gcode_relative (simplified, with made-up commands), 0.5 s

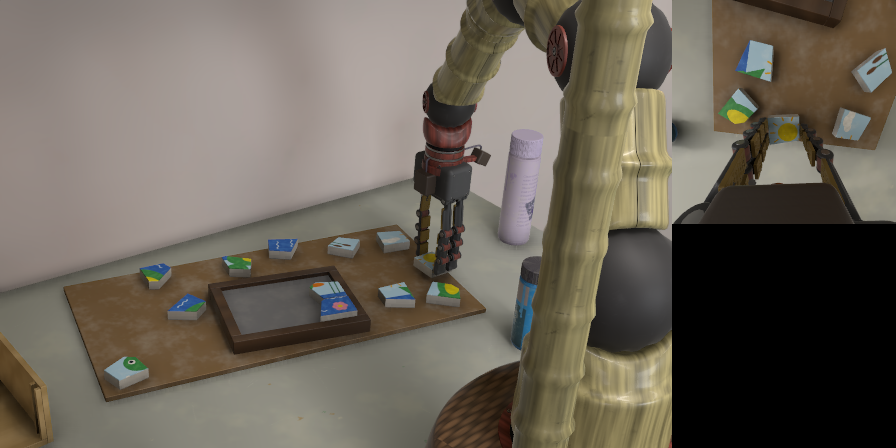R 573 -372 52, 1 -1 -100, 99 -13 1, 49. Camera -343 728 851, 64 -61 -47, -67 -74 4

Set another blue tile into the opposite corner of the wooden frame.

G91 G1 X11.3 Y28.2 Z29.1 A0.0 B-0.1 C-9.3 S43.1
